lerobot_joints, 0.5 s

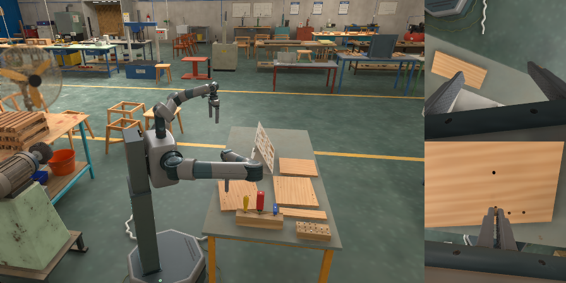R joints 96 37 -105 133 -94 78 -54, 433 -139 75, 0 0 -100, -50 -86 0, 6. L joints 121 58 -96 94 -72 109 -142, 561 418 358, 0 0 -100, 0 100 0, 128. Torso joints 621. Base. Camera -230 -1623 1220, 32 84 -44, 93 -36 -1
{"right_j1.pos": 96.2, "right_j2.pos": 36.7, "right_j3.pos": -105.4, "right_j4.pos": 132.9, "right_j5.pos": -94.4, "right_j6.pos": 78.0, "right_j7.pos": -53.9, "right_grip.pos": 5, "left_j1.pos": 120.6, "left_j2.pos": 58.4, "left_j3.pos": -96.0, "left_j4.pos": 94.5, "left_j5.pos": -72.1, "left_j6.pos": 108.6, "left_j7.pos": -141.8, "left_grip.pos": 100, "t1.pos": 621.4, "forward.pos": 0.0, "left.pos": 0.0, "turn_left.pos": 0.0}

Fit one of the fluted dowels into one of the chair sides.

{"right_j1.pos": 94.1, "right_j2.pos": 36.4, "right_j3.pos": -106.3, "right_j4.pos": 132.8, "right_j5.pos": -97.2, "right_j6.pos": 77.3, "right_j7.pos": -53.1, "right_grip.pos": 0, "left_j1.pos": 120.6, "left_j2.pos": 58.4, "left_j3.pos": -96.0, "left_j4.pos": 94.5, "left_j5.pos": -72.1, "left_j6.pos": 108.6, "left_j7.pos": -141.8, "left_grip.pos": 100, "t1.pos": 621.4, "forward.pos": 0.2, "left.pos": 0.1, "turn_left.pos": 0.0}
